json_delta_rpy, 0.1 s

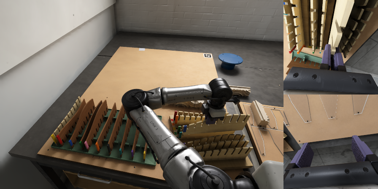R 379 -360 220, 0 0 -100, 0 -100 0, 94. L 411 156 194, 1 -4 -100, -97 -25 0, 6. Camera -130 357 756, 75 16 -64, 20 -98 -1

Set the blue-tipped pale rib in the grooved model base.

{"left": {"position": {"x": 0.0, "y": 0.8, "z": -17.4}, "grip": 0.00}}
